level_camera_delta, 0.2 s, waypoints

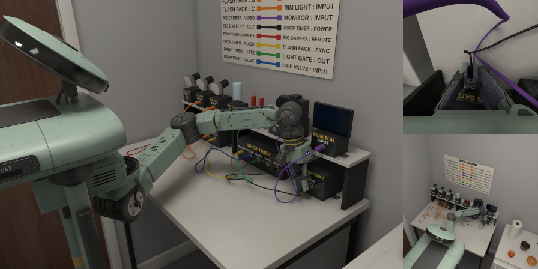R 300 573 927, 19 97 -12, -56 21 81, 9. Base. Camera 630, -2 37 93, 100 6 0

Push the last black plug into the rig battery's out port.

R505501502502499497491 B500500500
